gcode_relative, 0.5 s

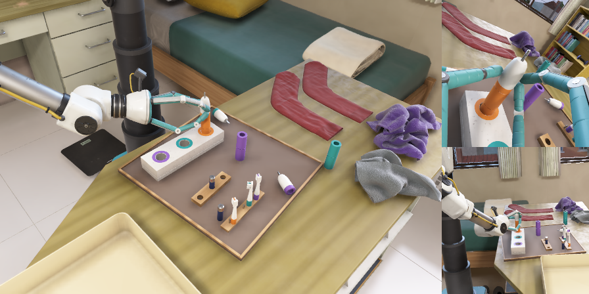R 390 -38 129, 49 85 -18, 87 -50 2, 21, tips 0 -27 199, 6 10 197, -6 10 196. Camera 961 -552 690, -52 53 -67, 69 73 4

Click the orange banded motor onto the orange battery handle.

G91 G1 X-6.0 Y-10.7 Z12.6 A-0.3 B0.1 C-0.2 S51.7
M100 (thumb) 0.0 -9.7 1.6
M100 (index) 18.4 6.2 2.1
M100 (middle) -19.7 6.0 3.9
